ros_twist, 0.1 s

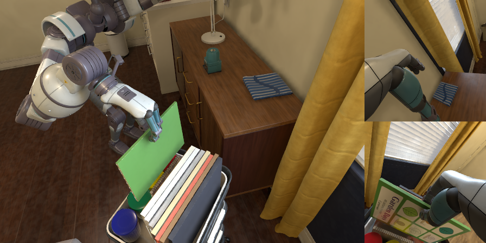R 896 -497 270, 17 3 -98, 98 -3 17, 2, tips 21 45 153, 30 67 154, 6 68 154. L 713 179 517, 26 -1 -97, -97 0 -26, 119, tips 22 14 152, 30 -130 154, 6 -130 154. Camera 1248 -816 763, -42 57 -71, 85 53 -8

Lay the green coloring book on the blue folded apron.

right_twist: {linear: {x: 0.027, y: 0.185, z: 0.024}, angular: {x: 0.37, y: 0.16, z: -0.60}}
right_gripper: {position: 0.000}
right_thumb: {thumb_x: 0.000, thumb_y: 0.000, thumb_z: 0.000}
right_index: {index_x: 0.000, index_y: 0.000, index_z: 0.000}
right_middle: {middle_x: 0.000, middle_y: 0.000, middle_z: 0.000}
left_twist: {linear: {x: 0.001, y: -0.006, z: 0.000}, angular: {x: 0.00, y: 0.00, z: 0.00}}
left_gripper: {position: 0.119}
left_thumb: {thumb_x: 0.000, thumb_y: 0.000, thumb_z: 0.000}
left_index: {index_x: 0.000, index_y: 0.000, index_z: 0.000}
left_middle: {middle_x: 0.000, middle_y: 0.000, middle_z: 0.000}
